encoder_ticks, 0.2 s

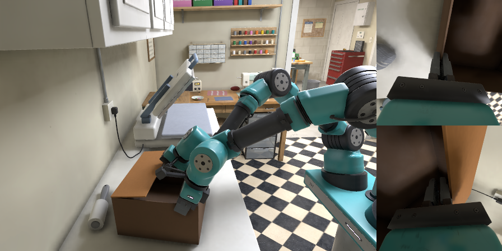R joints -21 55 82 -83 39 5, 838 -10 993, 66 -17 -73, 71 -18 68, 8. L joints -9 41 88 -32 33 16, 773 195 996, 40 -9 -91, -23 -97 0, 4. Camera 773 769 1479, -4 -93 -36, -100 6 -3
1808,2677,2982,1106,2488,2105,8,1941,2519,3048,1685,2421,2233,4

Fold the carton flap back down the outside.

1796,2664,2944,1174,2506,2029,24,1941,2519,3047,1686,2421,2232,0
